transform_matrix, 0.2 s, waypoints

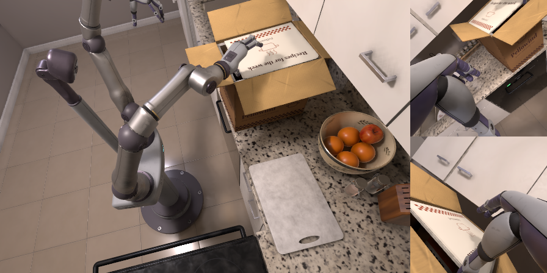R 616 109 395, 53 45 -72, 54 47 70, 106, tips 16 -14 135, 28 115 137, 6 116 138, -18 116 134. L 236 413 434, 0 0 -100, -100 0 0, 106, tips 17 12 136, 28 -115 137, 6 -116 138, -18 -116 134. Camera 462 -597 1010, -5 53 -85, 99 -10 -12
right matrix: -0.647 0.544 0.534 0.616 0.762 0.467 0.449 0.109 -0.005 0.697 -0.717 0.395; gripper: 0.106; thumb: 0.016 -0.014 0.135; index: 0.028 0.115 0.137; middle: 0.006 0.116 0.138; ring: -0.018 0.116 0.134
left matrix: 0.000 -1.000 0.003 0.236 -1.000 0.000 0.001 0.413 -0.001 -0.003 -1.000 0.434; gripper: 0.106; thumb: 0.017 0.012 0.136; index: 0.028 -0.115 0.137; middle: 0.006 -0.116 0.138; ring: -0.018 -0.116 0.134

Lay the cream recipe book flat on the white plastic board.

right matrix: -0.634 0.548 0.545 0.616 0.773 0.450 0.447 0.111 0.000 0.705 -0.709 0.381; thumb: 0.016 -0.013 0.135
